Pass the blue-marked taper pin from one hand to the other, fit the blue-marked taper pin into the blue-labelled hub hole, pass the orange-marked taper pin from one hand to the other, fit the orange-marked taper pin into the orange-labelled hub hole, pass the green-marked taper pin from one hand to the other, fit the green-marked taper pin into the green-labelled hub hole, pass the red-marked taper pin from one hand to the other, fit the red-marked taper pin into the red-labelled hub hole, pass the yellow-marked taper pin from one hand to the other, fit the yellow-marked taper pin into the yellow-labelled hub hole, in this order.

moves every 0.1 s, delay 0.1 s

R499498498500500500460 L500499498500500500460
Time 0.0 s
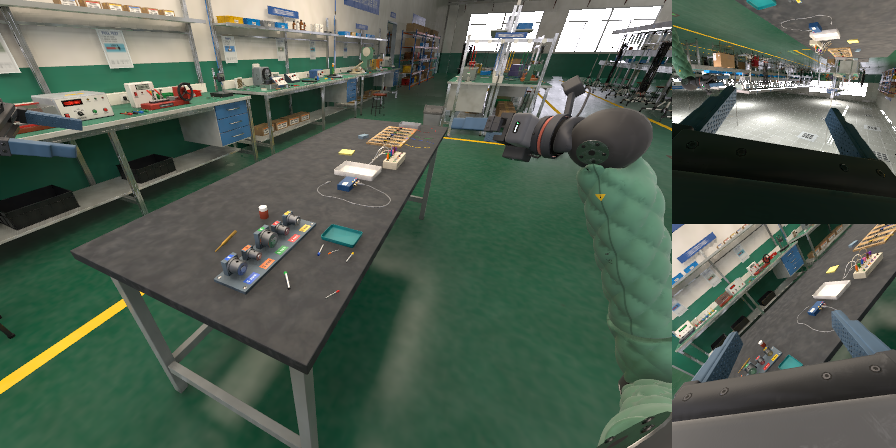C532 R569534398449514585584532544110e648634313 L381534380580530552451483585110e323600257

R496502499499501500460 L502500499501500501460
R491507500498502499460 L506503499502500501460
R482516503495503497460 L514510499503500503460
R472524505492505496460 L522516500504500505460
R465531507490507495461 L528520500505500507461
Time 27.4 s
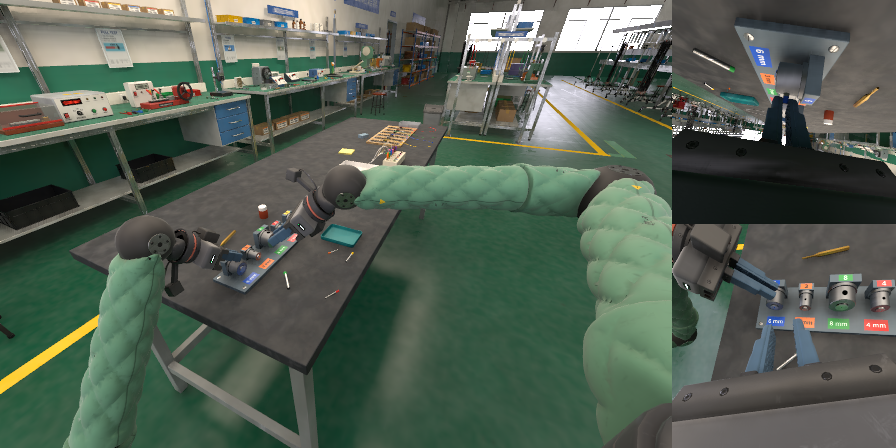C532 R463593384426566514518501598023e628557366 L439607385543566562418499557006e394666272

L500497498
L500495498
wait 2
R500498498
hold
R500499498501500500497 L500494498501500499514
hold
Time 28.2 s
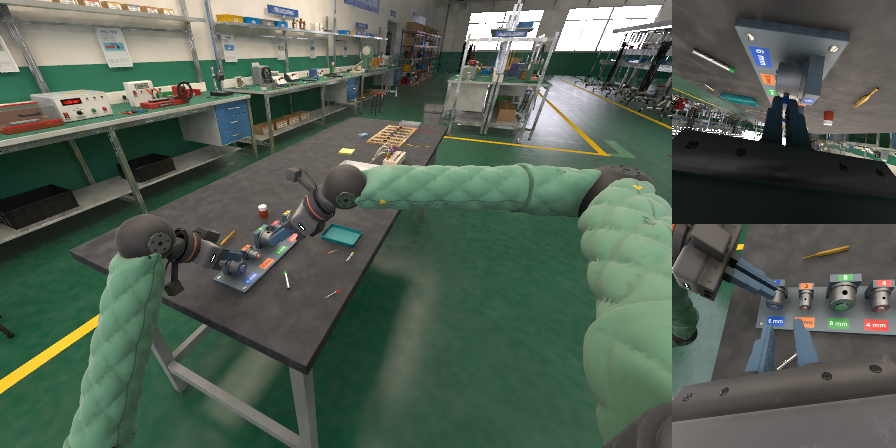C532 R463593383426566514518501598023e629557366 L439607384543567561418500557006e394666272

L500495498
hold
R499499500500499499500 L499500500
R503501502500497499500 L499495499501501501500
R508503506500495498500 L500490499501503503500
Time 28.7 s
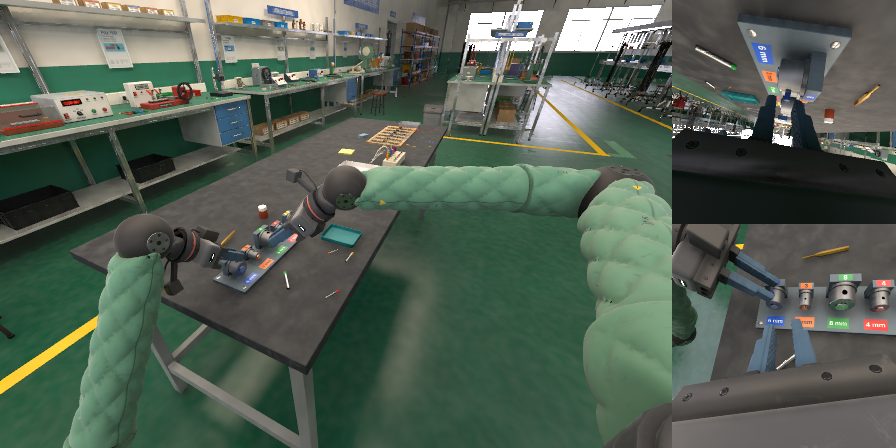C532 R463593384426566514518500598020e628557366 L439606385543566562418500557020e394666273

R517507511501491497500 L502484500503505506500
R524510516501486495500 L506479501504508509500
R529512520501484494500e510503493 L510479503505510511500
R530512522501483494500e506504495 L514483505506511512500
R531513522502482493500e504506497 L515486506506511513500
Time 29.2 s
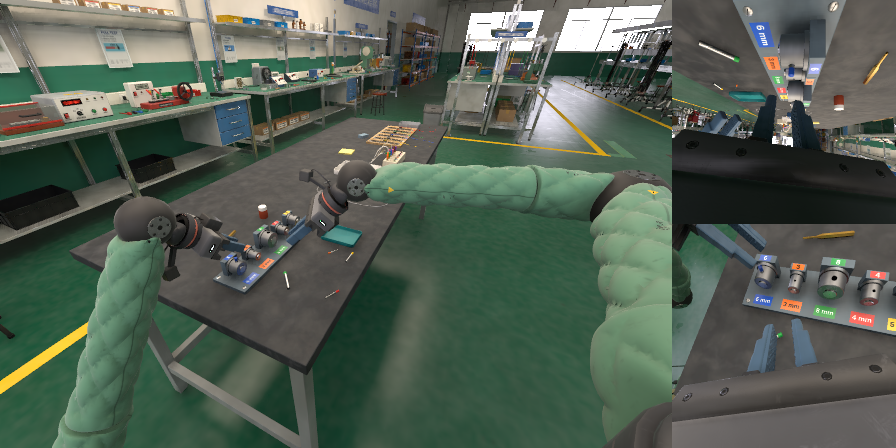C532 R473598391429571500499498600020e634558362 L441598386542568561426486566020e389659280

R531514522502482493500e502506499 L516485506506511513500
R532514522501482493500 L516486506506511513500e489479519
R531513522501483493500 L517486506507512513500
R529513520502484494500 L517485506507512513500
R527516518502484494500 L517486505506512513500
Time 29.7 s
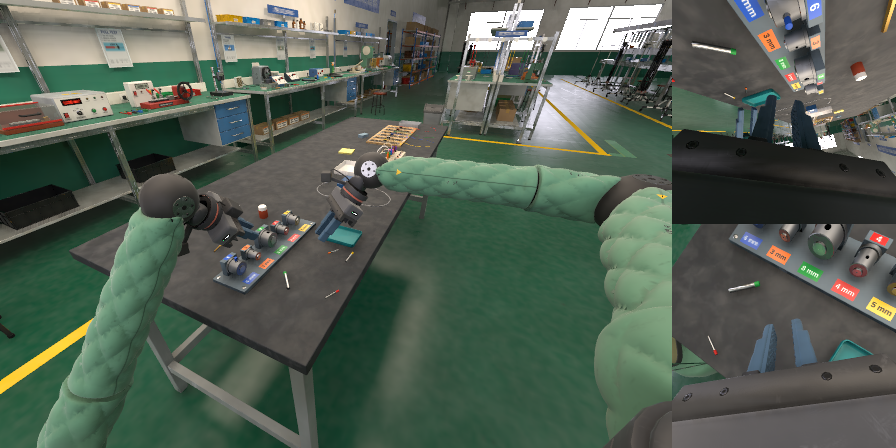C532 R490606403441579481467498594020e636559360 L450592389537570561447462576020e383648289

R520515514501487495500 L516485505506511513500
R511515508501491496500 L514487505506510511500
R505512503501495497500 L511490504504507508500
R501506500 L507492501502505505500
R500502499
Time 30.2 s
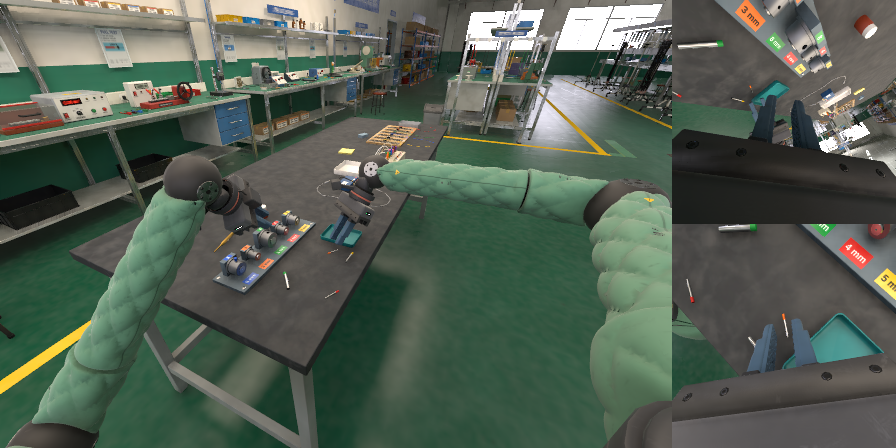C532 R499615409452583471448500586020e634562361 L458586393533572561471446579020e381638297

R500500498500500500500 L500497499501501501500
L500499499
R499498499
hold
hold
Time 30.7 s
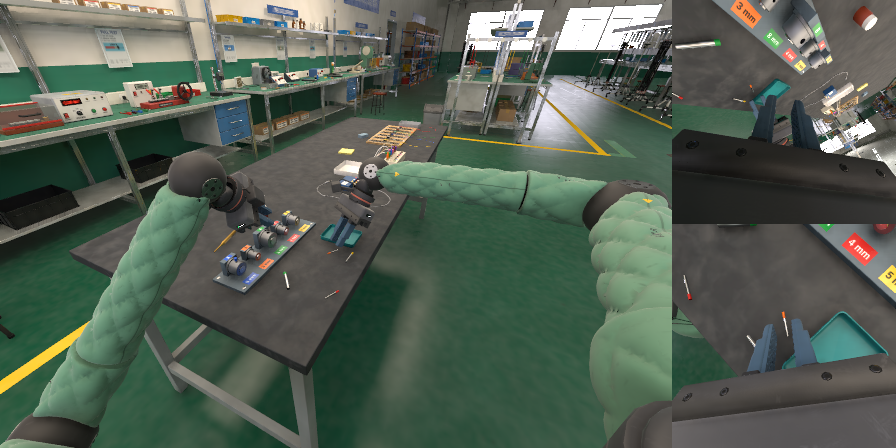C532 R499616409453583471448500585020e634562362 L459585393533572561475444579020e381637298

hold
R499497499
hold
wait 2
R499500499
R499502498
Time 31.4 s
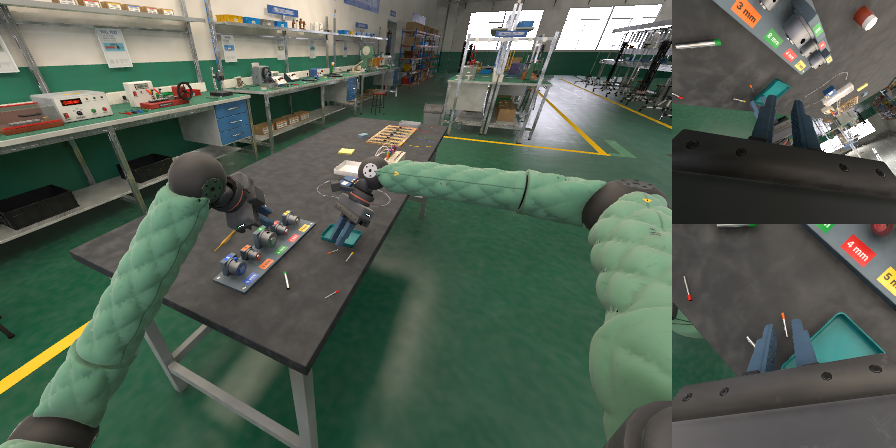C532 R499616410453583471448500585020e634562362 L459585393533572561475444579020e381637298

R498505497
R498508497500499500500
R497509497
R497509497
R497506498
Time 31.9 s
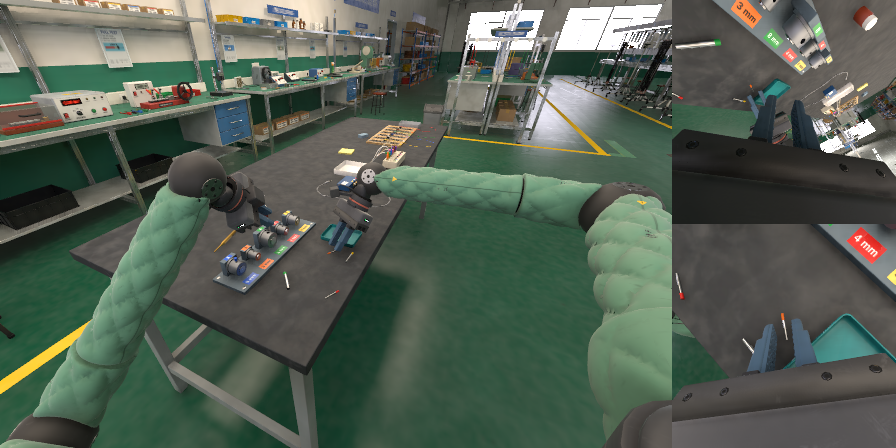C532 R498620409453583471447500585020e633564362 L459585393533572561475444579020e381637298

R498503498
hold
R500499499
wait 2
R500499499500500499480
hold
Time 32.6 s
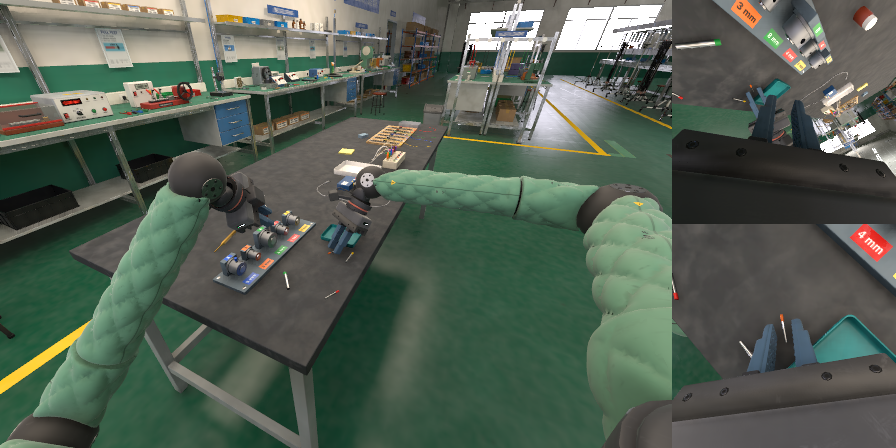C532 R497622409453583471447500585020e633565363 L459585393533572561475444579020e381637298

hold
hold
R499497498
R499493498501500501500 L501499500
R497486498502502503500 L502501501501501501500
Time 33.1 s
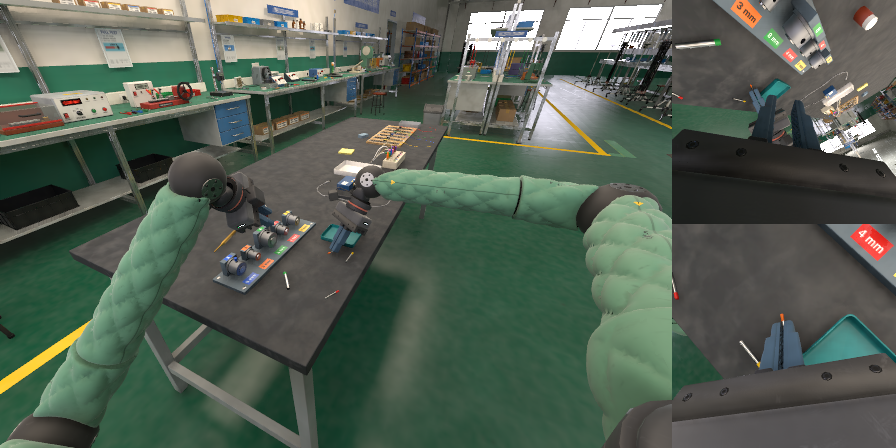C532 R497621409453583471447500585002e632565363 L459585393533572561475444579020e381637298

R493478497503504505500 L504502502501502503500
R485472495505506507500 L506503503502503503500
R476469493506507510500e502495499 L507504505502503503500
R470469491507509512500 L506505505502503504500
R468469491508510512500 L506504504502503504500
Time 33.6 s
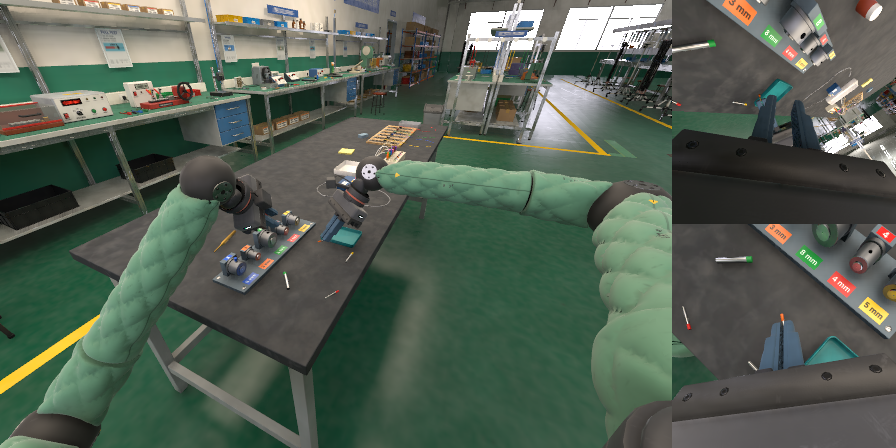C532 R490609407441579482456487589002e635562361 L462587395532572562481441579020e381636299

R468469491508510513500 L507505504502503503500
R469471491507509512500 L506504504502503503500
R474476492506507510500 L505503503
R482483494504505507500 L503501501501502502500
R490490496503503504500
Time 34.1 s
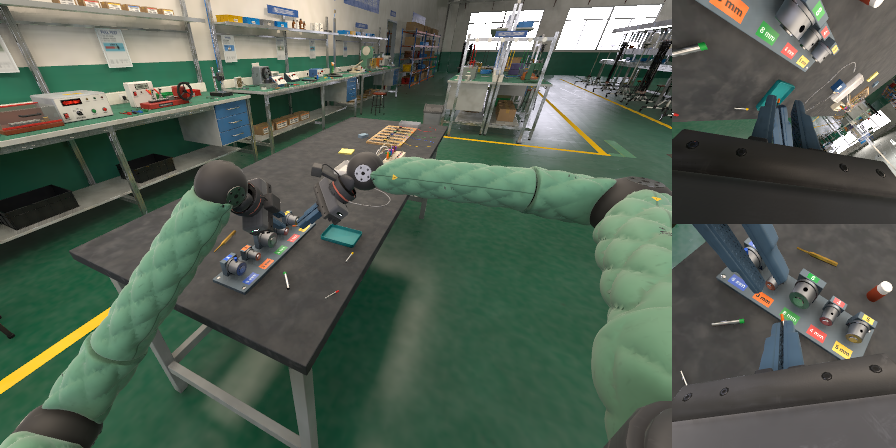C532 R475596403425566502475469592002e635561361 L465590398531572562488438578020e382636300

R496495498501501502500
L499498499
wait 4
R500499498
hold
L499498498
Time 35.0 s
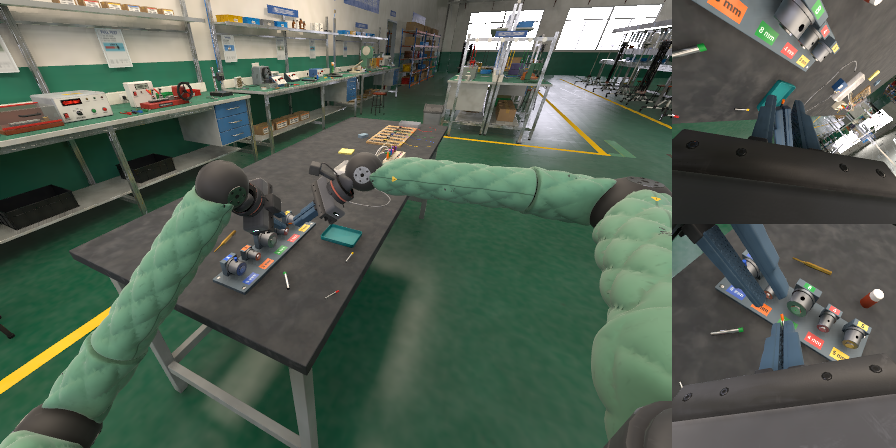C532 R473594403424564504477467592002e635561361 L465590398531572562489438578020e382635300

hold
hold
L501500501
L502503503
L503507506e502502500
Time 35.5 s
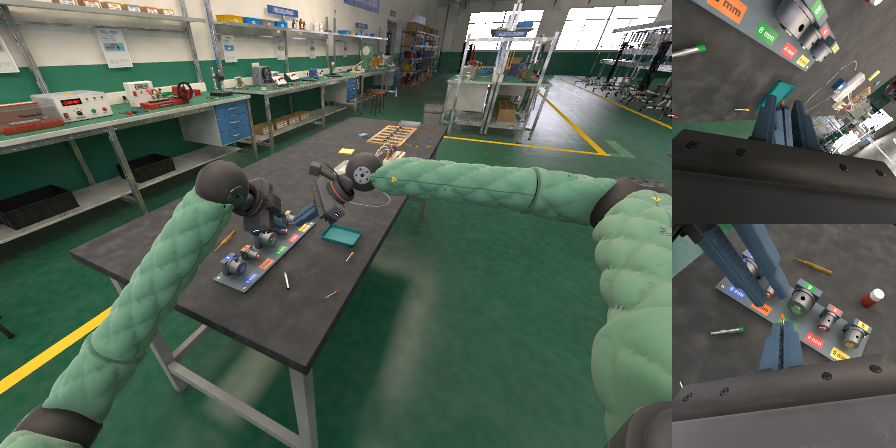C532 R473594403424564504477467592002e635561361 L466591398531572562489438578020e382635300

L503509508e503502500
L503508507e504503500
L503505504e504503500
L501502501e502502500
hold
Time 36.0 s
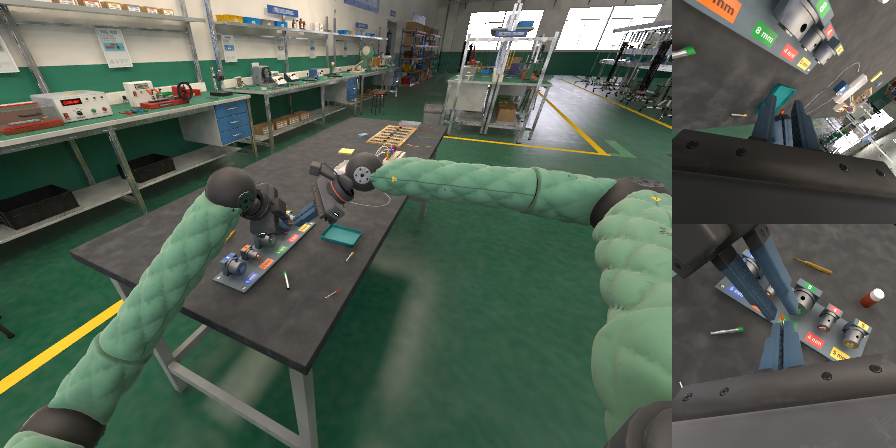C532 R473594403424564504477467592002e635561361 L467595402531572562489438578020e383636300

hold
hold
L500498499500499500480
hold
hold
hold
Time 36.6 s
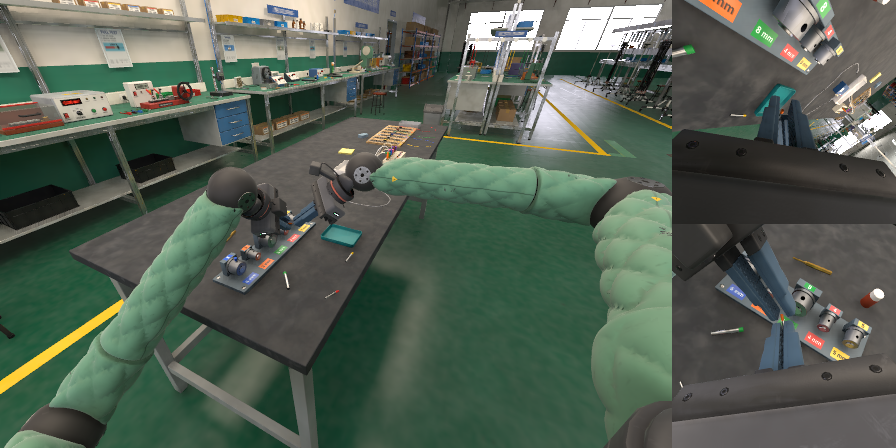C532 R473594403424564504477467592002e635561361 L467595402530572562489438578003e383636300

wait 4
R499499499501500500518
hold
hold
hold
R501496498
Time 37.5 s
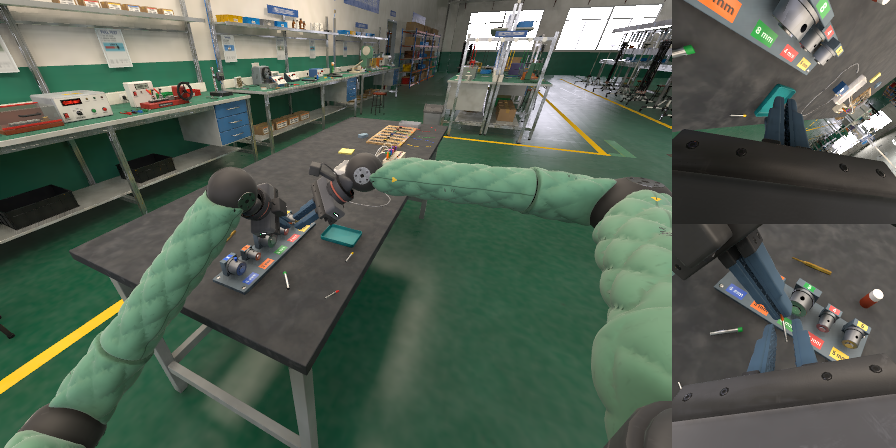C532 R473595403423564504477467591020e635561361 L467595402530572562489438578003e383636300

R504492497
R507488497499501500500e503494498 L499499498501502501500
R509485496e505494496 L497499498502505503500
R508485496498503500500 L494499498504507506500
R504490496497505500500 L493498498506510509500
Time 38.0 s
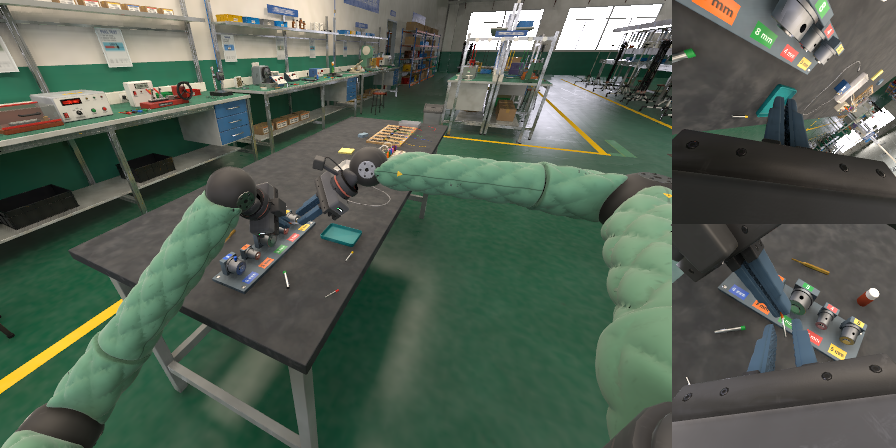C532 R475591402423564504478467592020e637558359 L467595402530572562491437577003e382635300

R501495498496507500500 L492500497507513511500
R500497499495507501500 L491499498507513512500
R500498499494508501500 L491500498507513512500
R500498498495508501500 L492500497507514512500
R499498498495507500500 L492499497507514512500
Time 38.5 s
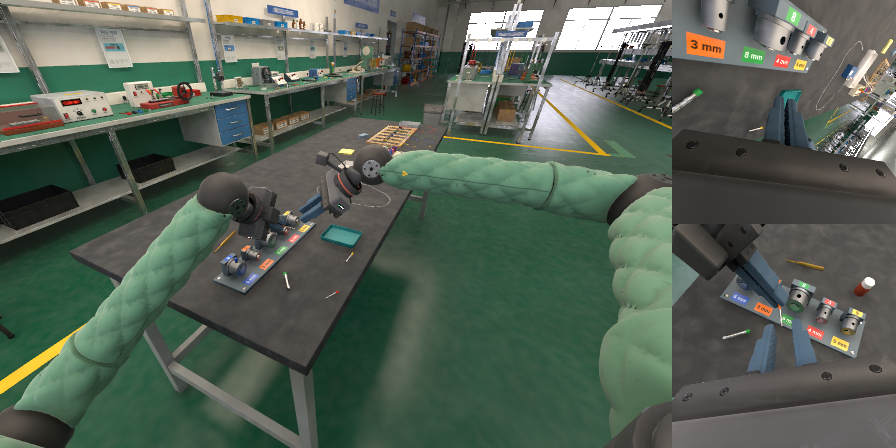C532 R478589402424564508490475596020e639558358 L463596402530571564522429567003e372631297

R499498498495507500500 L491499498507513512500
R499498498495508501500 L492500498507513512500
R499498498495508501500 L492500497507514511500
R500498499495507500500 L492499497507514511500e482488494
R499499499495507500500 L491499498507513512500
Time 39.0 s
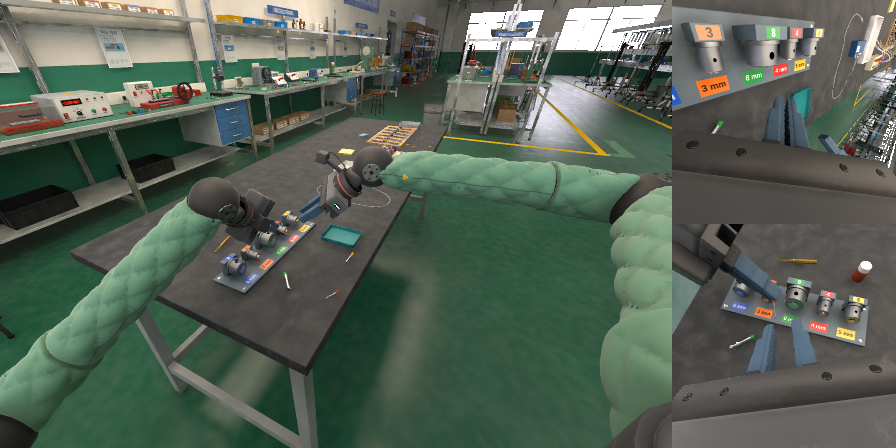C532 R477589401424564513504484599020e639557358 L459597401531569566552430549003e363626294

R499499498495508501500 L492500497507513512500
R499499498495508501500 L491499497507514512500
R500498498495507500500 L492499497507514512500
R500498498495507500500e496498503 L491499498508513512500
R500499498495507501500 L492500497508513512500
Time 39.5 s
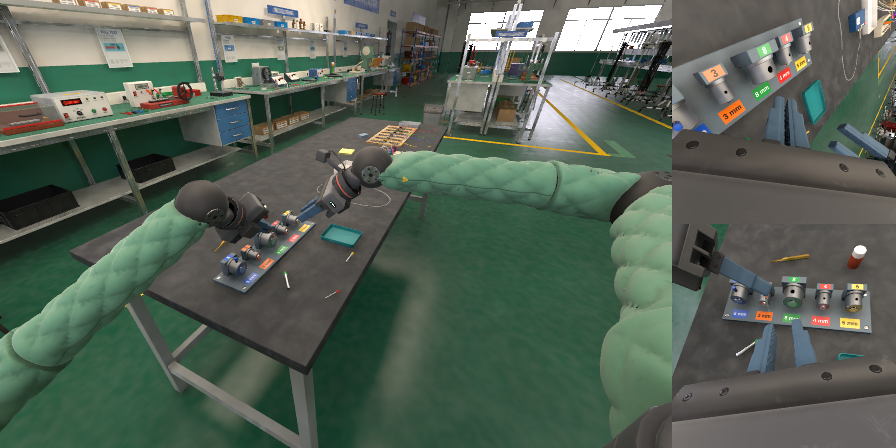C532 R477588401426565517517494598020e639557358 L455597400532567567576440524003e354619290

R499499499496506501500 L492500497507513512500
R499498499 L492499497507514512500
L492500498507514512500
L492500497507513511500
L491499497507513512500
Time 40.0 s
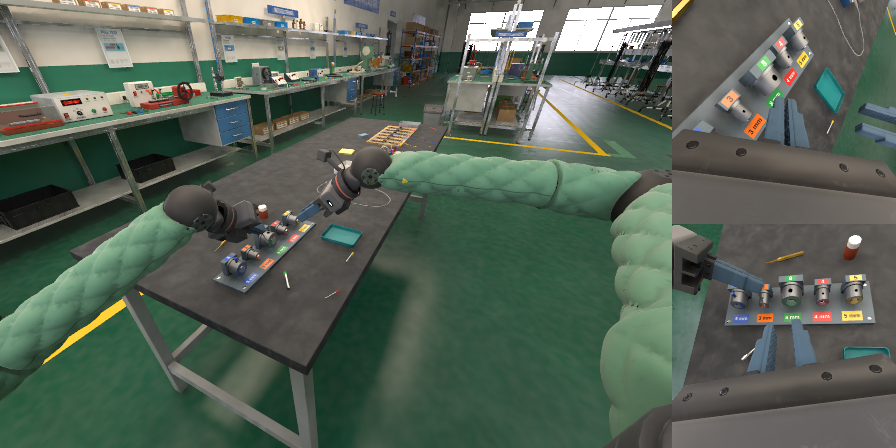C532 R477588401426565519525500597020e639556358 L451598400534566568590457496003e346613286

R500498499500501500500 L491500497507514512500
L492500497507514512500
L492500498507513512500
L494501497507512511500
L495504498506512510500e492491495
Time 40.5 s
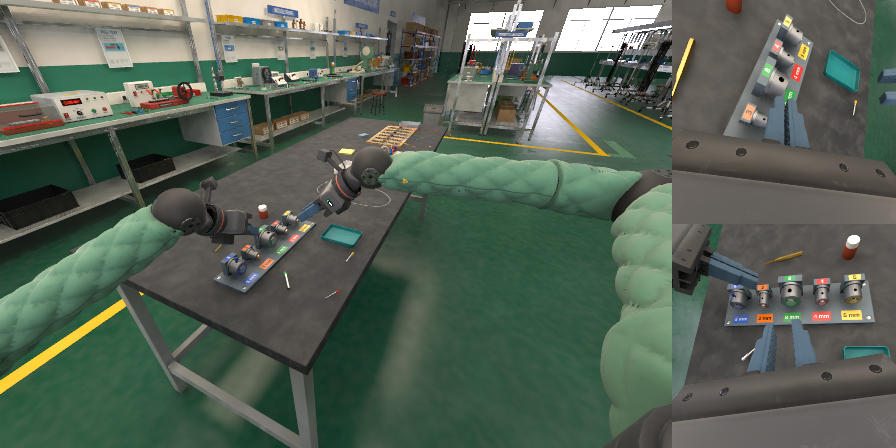C532 R478588401427565520526500597020e640556358 L447598399536565567593480469003e340607282

L496508498506512510500
L498508499505510509500
L499505498504506506500
L500502498502503503500
hold
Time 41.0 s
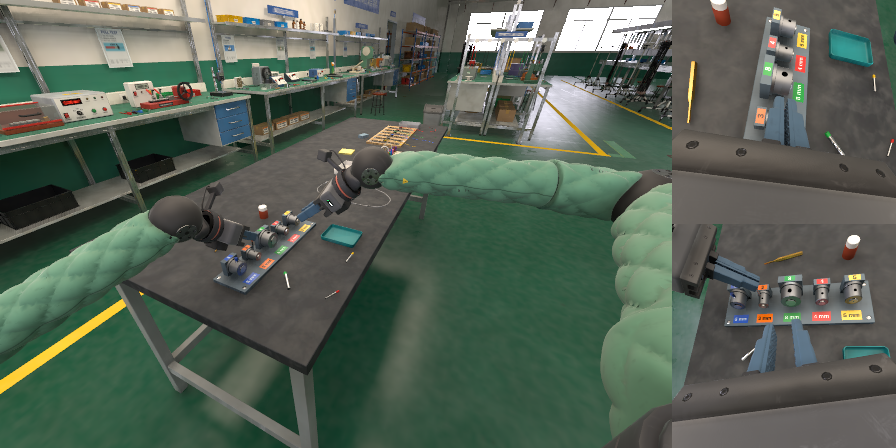C532 R478588401427565520526500597020e640556358 L445602399538564567588499452003e337604279

hold
hold
L500499499
L500500499501500500500
L500501499
L499502499
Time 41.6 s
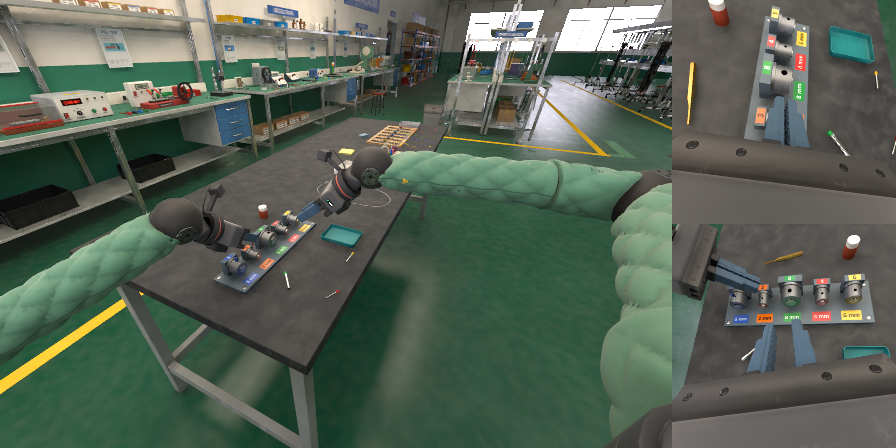C532 R478588401427565520526500597020e640556358 L445603398538564567587500451003e337604279

L499503499
L500504499
R499499498 L500503499
L500503499
hold
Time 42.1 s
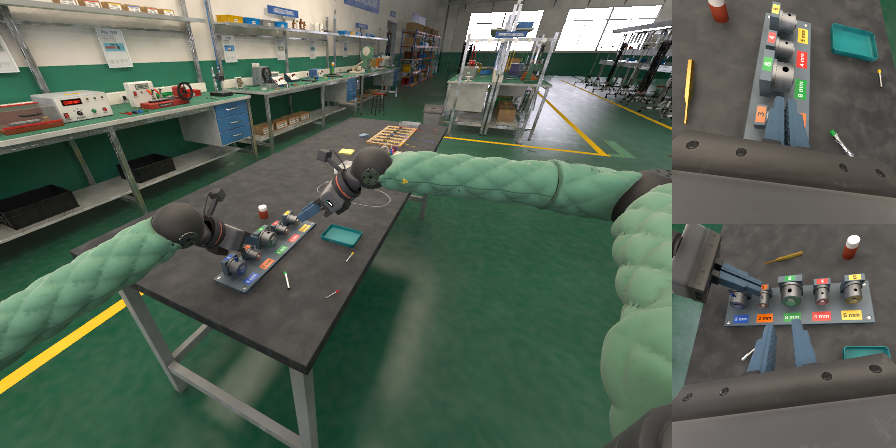C532 R478588401427565520526500597020e640556358 L445605399538563567587500451003e337605278

hold
hold
L499501499
L499503499
L500505499
L500506499
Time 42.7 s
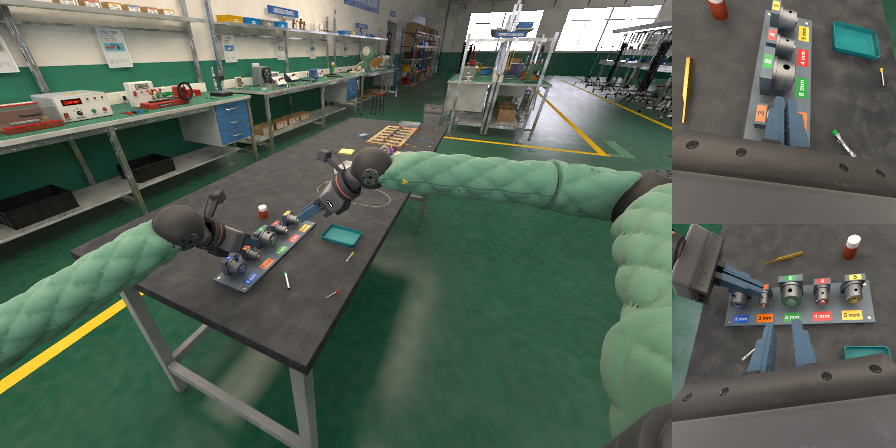C532 R478588401427565520526500597020e639556358 L445607399538564567587500451003e337606278

L499505499
L499503499
L499501499
hold
hold
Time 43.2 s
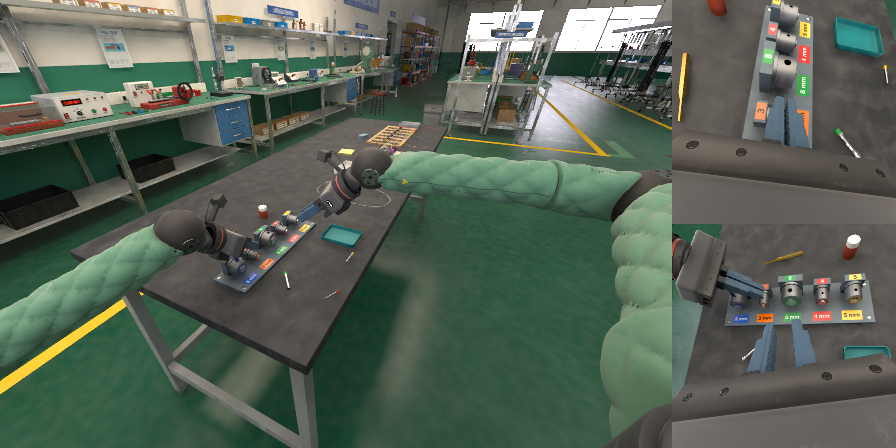C532 R478588401427565520526500597020e639556358 L445609399538563567587500451003e337607277

L500500499500500500510
L500499499500500500507
hold
R500498499
hold
L500493498
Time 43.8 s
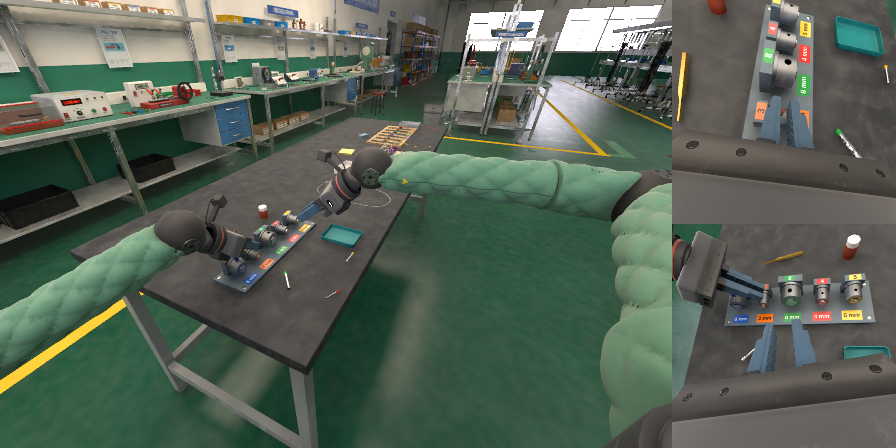C532 R478588401427565520526500597020e640556358 L445609399538563567587500451009e337608277

L500489498
L503491497
L505497496
L504505497
L501510498
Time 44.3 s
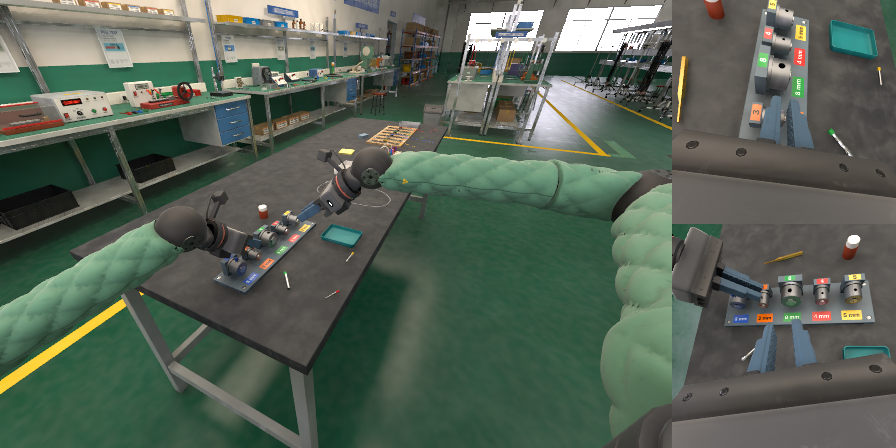C532 R478588401427565520526500597020e640556358 L447607398538563567587500451009e337607278

L500511498
L499512498
hold
L496506495
L494498497
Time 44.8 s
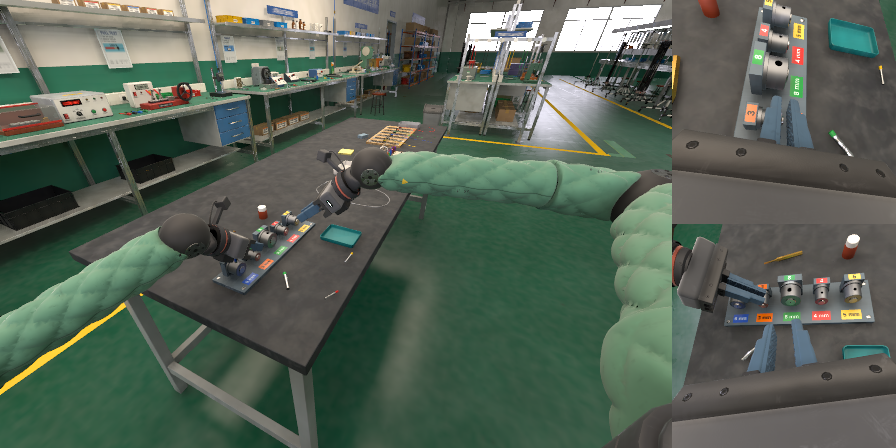C532 R477589402426565520526500597020e639556358 L448609398539562568587500450008e338609278

L493493498
L491493498
L490497499
L491503500
L496508499
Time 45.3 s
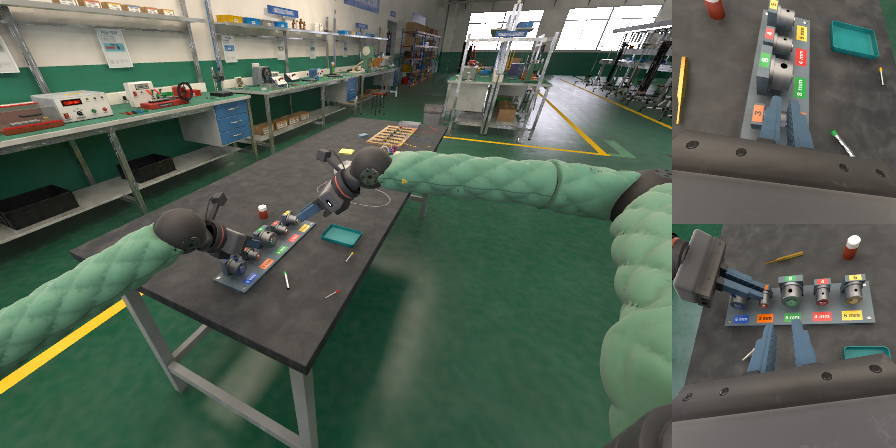C532 R477588401427565520526500597020e639556358 L445608399539563567587500450009e337608278

L500504499
R500499499
L500499499
R499498498
hold
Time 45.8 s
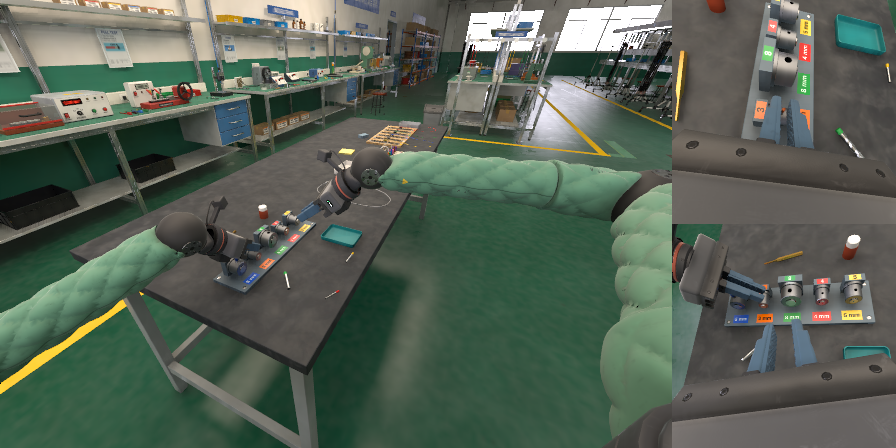C532 R478589401427565520526500597020e639556358 L445610399538563567587500451009e337608277

L499498499
L500498499501500500491
hold
hold
hold
L499498499
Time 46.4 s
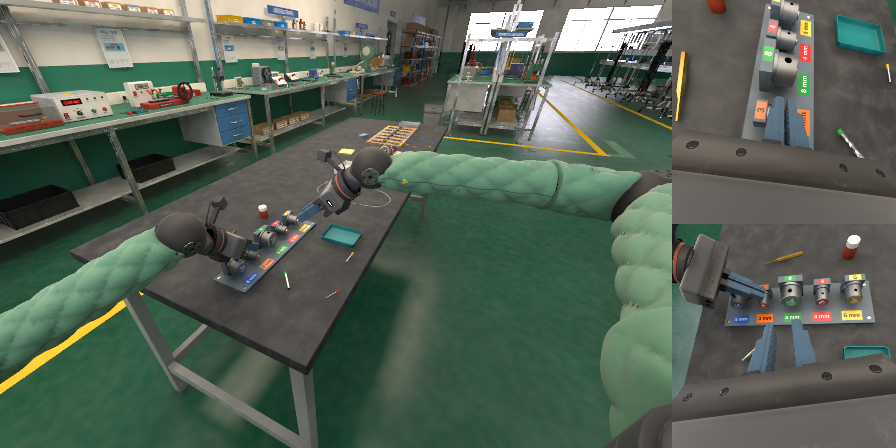C532 R478588401427565520526500597020e639556358 L445610399538563568587500451002e337609277

L499496499e500496503
L499495499
R500498499
hold
hold
hold
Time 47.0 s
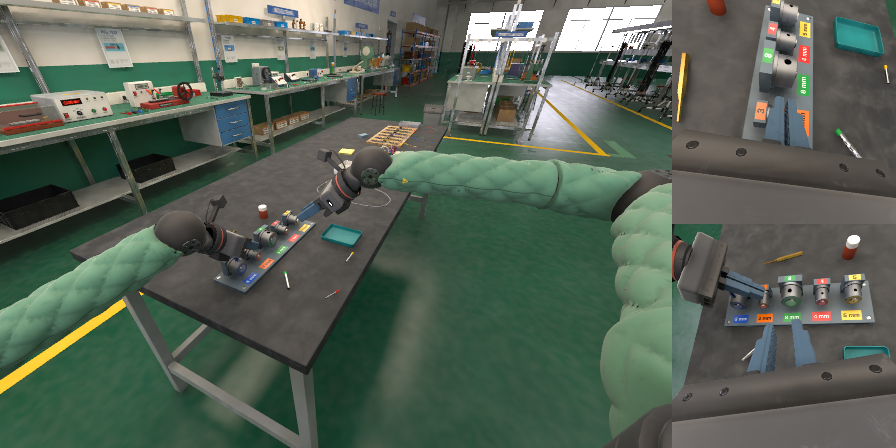C532 R478588401427565520526500597020e639556358 L445609399538563568587500451002e337607277

L499496499
L499493499
L499489499
L500487499
L500489499
L500492498
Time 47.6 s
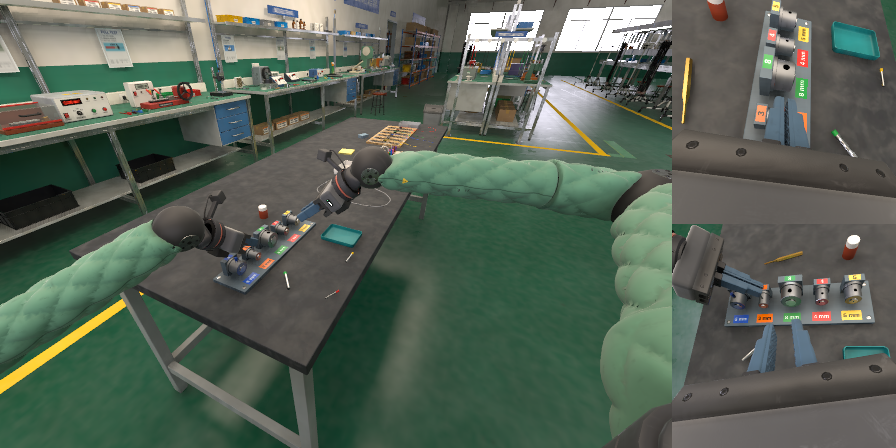C532 R478588401427565520526500597020e639556358 L445606399538563568587500451002e337606278

hold
L499497499
hold
hold
L500499499
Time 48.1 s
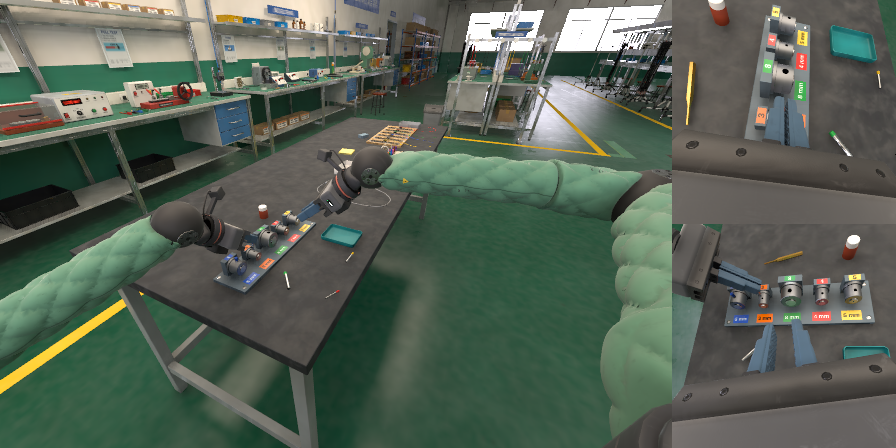C532 R478588401427565520526500597020e640556358 L445604399538563568587500451002e337605278

L500500499
L500501499
L500502499
L500503499
L499504498
L499504498
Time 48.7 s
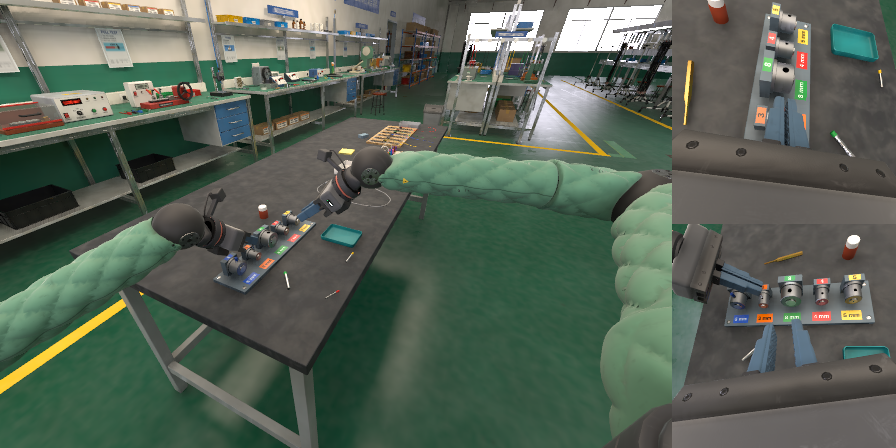C532 R478588401427565520526500597020e640556358 L445605399538563568587500451002e337606278

L499503499
L500502500
hold
hold
hold
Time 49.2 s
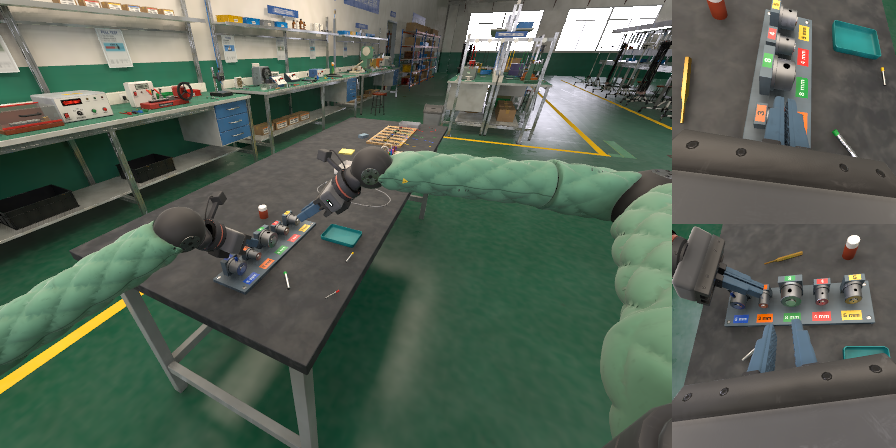C532 R478588402427565520526500597020e639556358 L445607399538563567587500451002e337606278

L499500499
L499502499
L500504499
L500505499
L500503499
L499501499
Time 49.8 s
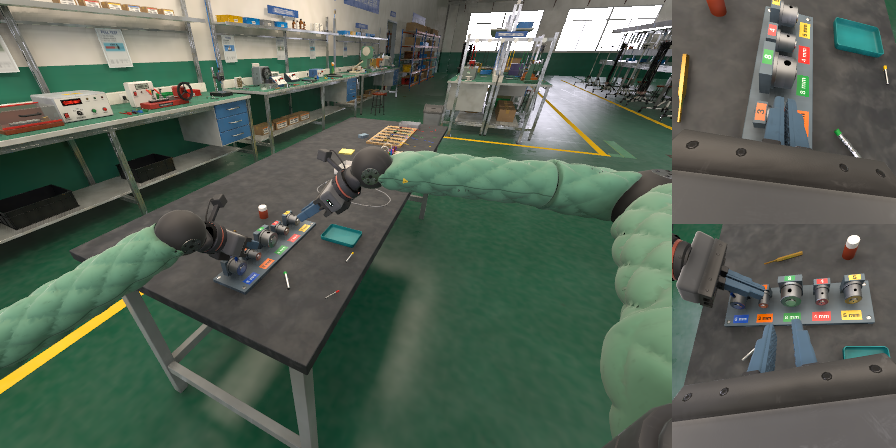C532 R478588402427565520526500597020e640556358 L445609399538563568587500451003e337608277

hold
hold
hold
L500499499500500500510
hold
hold
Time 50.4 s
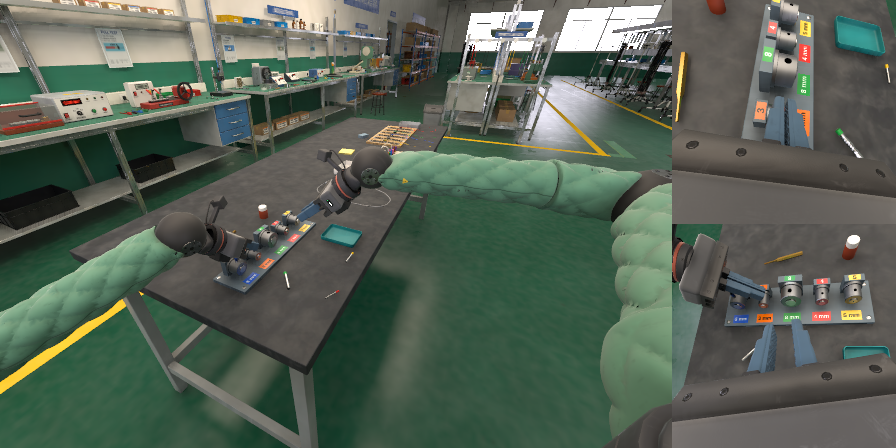C532 R478588402427565520526500597020e639556358 L445610399538563568587500451002e337608277

hold
L500493498
L499485498
L502483498
L506490496
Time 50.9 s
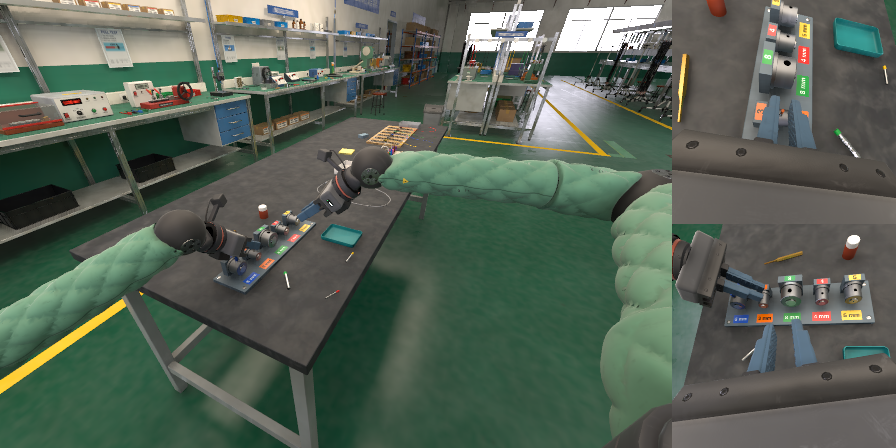C532 R478588401427565520526500597020e640556358 L445609399538563568587500451012e337607277

L507500495
L503507497
L500511498
L499513498
L498513497
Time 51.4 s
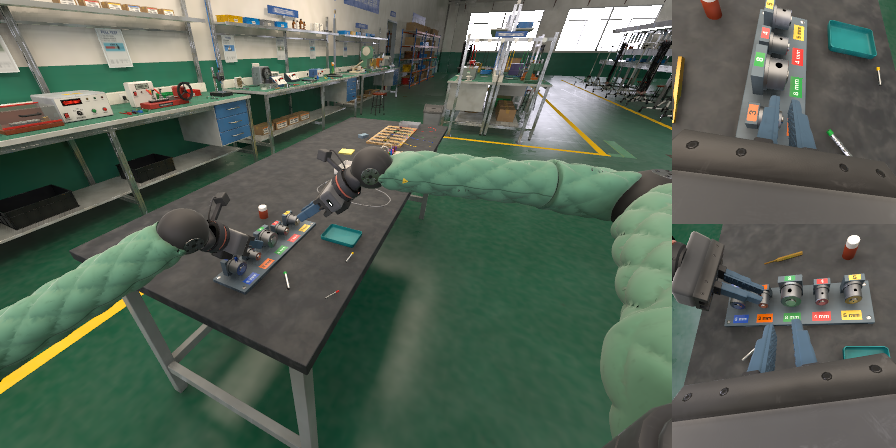C532 R478588401427565520526500597020e639556358 L448607398538563568587500450012e338608278

L497511495
hold
R499498498 L496508494
hold
L496505494
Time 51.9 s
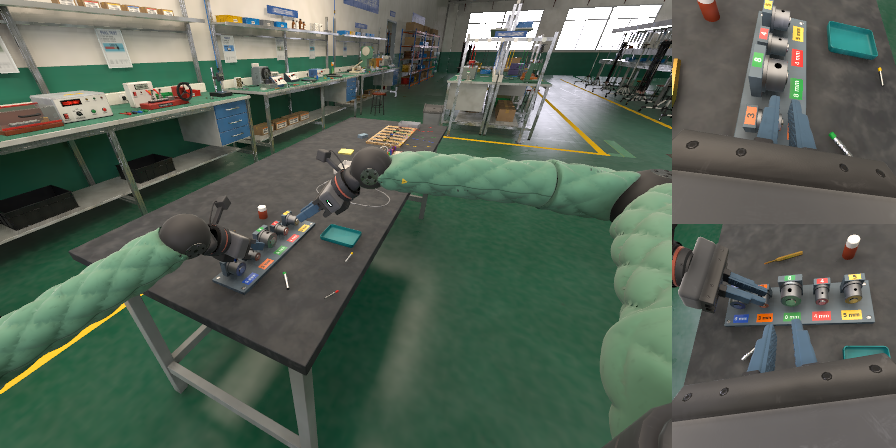C532 R477588401427565520525500597020e639556358 L448609399539561569587501450012e338609278

L496500493
R499498499 L496495493
L495490494
L495489496
R500498498
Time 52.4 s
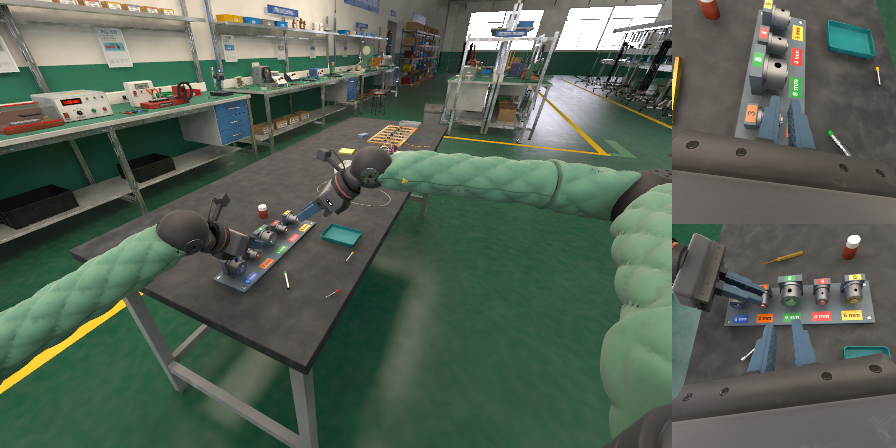C532 R477588401427565520526500597020e639556358 L448607398539562568587500450012e338608278

hold
R500499499
R500499500
R499499499 L499498498
Le500498501
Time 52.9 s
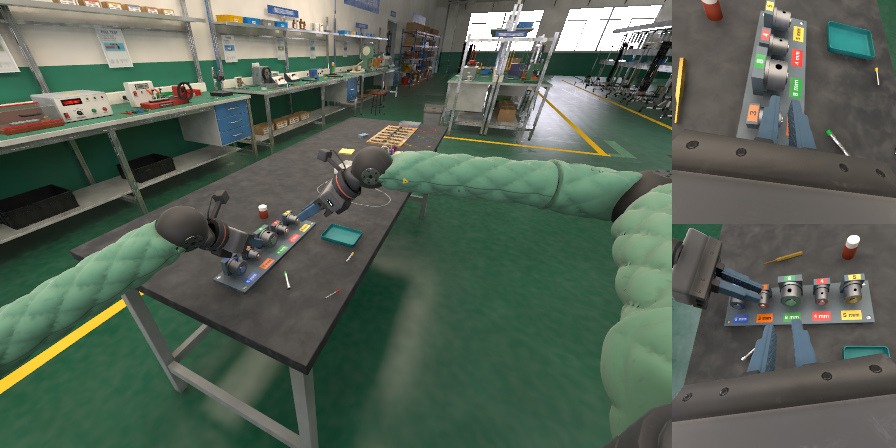C532 R478588402427565520526500597020e640556358 L448606398538563567587500450012e338607279

L499500498
L500502499
L500504500
R500498499 L500503500
hold
